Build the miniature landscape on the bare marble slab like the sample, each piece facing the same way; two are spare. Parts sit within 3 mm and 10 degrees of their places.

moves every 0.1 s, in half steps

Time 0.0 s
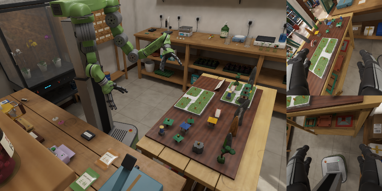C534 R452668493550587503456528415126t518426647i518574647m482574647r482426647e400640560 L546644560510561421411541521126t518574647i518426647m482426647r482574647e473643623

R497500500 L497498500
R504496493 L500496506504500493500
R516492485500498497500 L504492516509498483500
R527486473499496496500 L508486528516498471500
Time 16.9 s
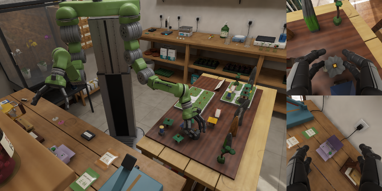C534 R382625424485571431408464484126t518426647i518574647m482574647r482426647e383637519 L567687428532579447415500448037t518525647i518473646m482467647r482533648e498642521

Lt500499499i500503499m500506499r500494498
Lt500497498i500507497m500515497r500485496
Lt500491496i500514495m500523494r500476494
Lt500489496i500515495m500525493r500475493
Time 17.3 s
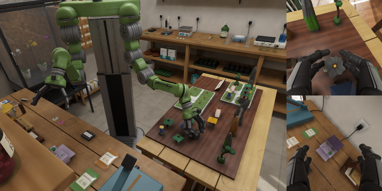C534 R382625423485571431408464484126t518426647i518574647m482574647r482426647e383637519 L567687428532579447415500448023t518520644i518481644m482468647r482533647e498642521

Lr500475493
Lt500498499i500504498
Li500501500
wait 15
L499494501
L499492501
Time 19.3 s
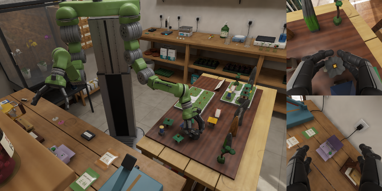C534 R382625423485571431408464484126t518426647i518574647m482574647r482426647e383637519 L567687429532579447415500448006t518514642i518491641m482468647r482532646e498642521

L501490499500494500500
L504488496500488500500
L509488489500480500500
L513492485500470500500
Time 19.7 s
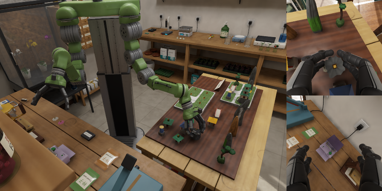C534 R382625423485571431408464484126t518426647i518574647m482574647r482426647e383637519 L569685427536579451420500440006t518514642i518491641m482468647r482532646e498641519

L513496482500466500500
L512500483500468500500
L509502486499476499500
L504502493499484499500
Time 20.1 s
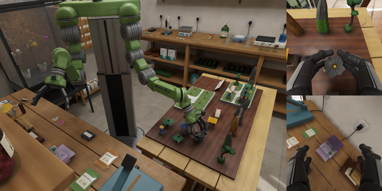C534 R382625423485571431408464484126t518426647i518574647m482574647r482426647e383637519 L572686423546579460435499424006t518514642i518491641m482468647r482532646e500638513

L500502500500492500500
L500500503t500501500i500499500m500524493r500476493
Lt500508502i500491502m500515496r500484496
Lt500521505i500476506m500499500r500500499
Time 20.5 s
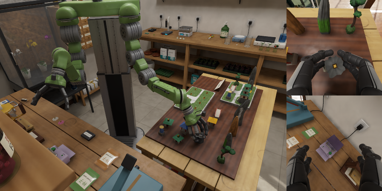C534 R382625424485571431408464484126t518426647i518574647m482574647r482426647e383637519 L572687423548579461438499422008t518514642i518490641m482468647r482532646e500638512

Lt500528504i500467505m500488500r500512500
Lt500522502i500473503m500486500r500513500
Lm500488500r500512500
Lm500495500r500505500
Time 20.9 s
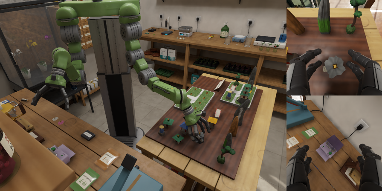C534 R382625423485571431408464484126t518426647i518574647m482574647r482426647e383637519 L573687423548579461438499422071t518544647i518457647m482456647r482544647e500638512

Lr500501500
hold
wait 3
L497498503501508499500
L496498501503520500500
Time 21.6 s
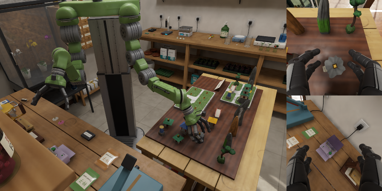C534 R382625423485571431408464484126t518426647i518574647m482574647r482426647e383637519 L572687423547579461436500423074t518545647i518455647m482454647r482546647e500638512

L496498501503530503500
L496496501503534503500
L497498503503538503500
L496500501503540503500
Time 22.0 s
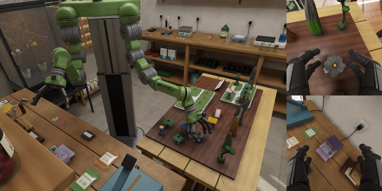C534 R382625424485571431408464484126t518426647i518574647m482574647r482426647e383637519 L571687423535581452419500441074t518545647i518455647m482454647r482546647e502638514

L496500501503538503500
L496498501504538501500
L494498503504538501500
L496498501504538501500
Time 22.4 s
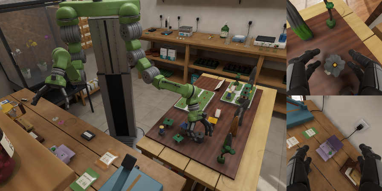C534 R382625423485571431408464484126t518426647i518574647m482574647r482426647e383637519 L570687422519583447406501467074t518545647i518455647m482454647r482546647e507636513

L496500501504532501500
L497496503501524501500
L497498503500514500500
L497498503
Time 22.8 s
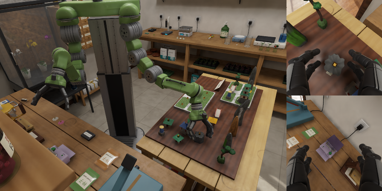C534 R382625423485571431408464484126t518426647i518574647m482574647r482426647e383637519 L570687422508584446401500485074t518545647i518455647m482454647r482546647e511634512

hold
L497496503500500500500t500497500i500503500m500503500r500497500
Lt500491500i500508500m500508500r500491500
L499498501t500488500i500512500m500512500r500488500
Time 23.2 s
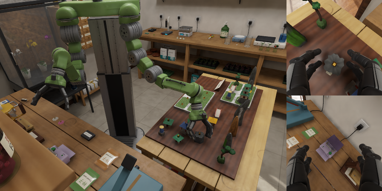C534 R382625423485571431408464484126t518426647i518574647m482574647r482426647e383637519 L570687422508584446401500486067t518541647i518458647m482457647r482543647e511634512

Lt500488500i500512500m500512500r500488500
Lt500488500i500512500m500512500r500488500
Lt500488500i500512500m500500499r500501500
Lt500500499i500502499m500504499r500496499
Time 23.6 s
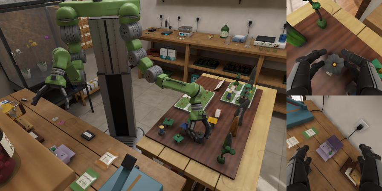C534 R382625423485571431408464484126t518426647i518574647m482574647r482426647e383637519 L570687422508584446401500485037t518525647i518473647m482465647r482535647e511634512

Lt500498498i500506497m500512497r500488497
Lt500493497i500513495m500521495r500479495
Lt500488496i500517494m500526493r500475493
Li500513496
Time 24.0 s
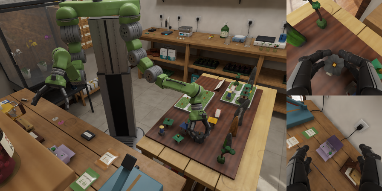C534 R382625423485571431408464484126t518426647i518574647m482574647r482426647e383637519 L570688422508584446401500485017t518518643i518485642m482467646r482533646e511634512

Lt500497499i500506499
Li500501500
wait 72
L499492501
L499484501
